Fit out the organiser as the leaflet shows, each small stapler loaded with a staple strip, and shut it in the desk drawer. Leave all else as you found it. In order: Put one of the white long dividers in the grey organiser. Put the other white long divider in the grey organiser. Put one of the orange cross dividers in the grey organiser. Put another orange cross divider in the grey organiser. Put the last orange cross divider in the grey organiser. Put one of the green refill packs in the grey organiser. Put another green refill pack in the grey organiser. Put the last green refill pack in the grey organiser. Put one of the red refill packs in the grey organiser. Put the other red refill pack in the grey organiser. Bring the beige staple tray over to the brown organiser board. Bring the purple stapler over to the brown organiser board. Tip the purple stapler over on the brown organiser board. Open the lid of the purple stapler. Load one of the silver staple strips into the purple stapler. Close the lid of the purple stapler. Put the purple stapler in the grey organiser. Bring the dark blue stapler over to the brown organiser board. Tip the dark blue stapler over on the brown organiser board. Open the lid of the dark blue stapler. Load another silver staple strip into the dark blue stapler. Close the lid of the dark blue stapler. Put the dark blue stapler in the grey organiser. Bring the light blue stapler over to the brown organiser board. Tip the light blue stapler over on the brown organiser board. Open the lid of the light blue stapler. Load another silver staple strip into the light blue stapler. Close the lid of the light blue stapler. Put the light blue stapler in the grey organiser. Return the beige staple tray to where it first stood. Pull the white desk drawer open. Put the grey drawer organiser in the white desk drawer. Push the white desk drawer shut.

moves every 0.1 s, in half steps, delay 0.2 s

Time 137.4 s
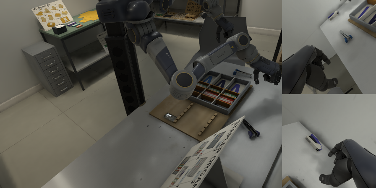C537 R624636424516599504583489445035t515512625i515581626m506544574r490540566l478539560e528603399 L603629524500600500434500575026t515482625i515425625m506456574r490460566l479461560e558561615

R590508491524538490500e567482555
R572524493520532492500
R540542494510518494500
R512550496502506496500
R498532496
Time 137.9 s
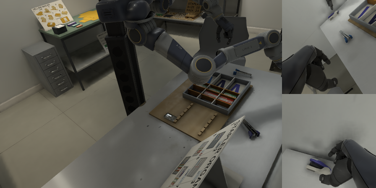C537 R648640423527594520558501418035t515512625i515581626m506544574r490540566l478539560e543601413 L603629524500600500434500575026t515482625i515425625m506456574r490460566l479461560e557561615

R498508498
hold
hold
hold
hold
R496496498
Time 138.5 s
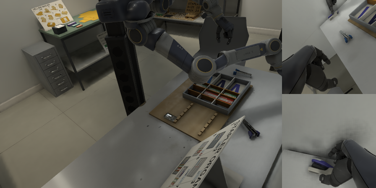C537 R649646423528594519557500418035t515512625i515581626m506544574r490540566l478539560e542603414 L603629524500600500434500575026t515482625i515425625m506456574r490460566l479461560e557561615

R496496496
hold
hold
hold
R502508506500498500500
R504516510500496500500
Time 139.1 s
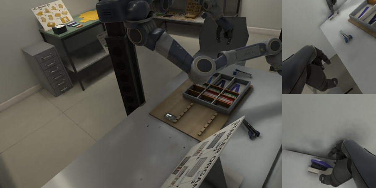C537 R649646422528594519557500418035t515512625i515581626m506544574r490540566l478539560e542603413 L603629524500600500434500575026t515482625i515425625m506456574r490460566l479461560e557561615

R502520508
R498522502
R498524500
R498522498t500506500i500496500
R498512500t500507500i500495500
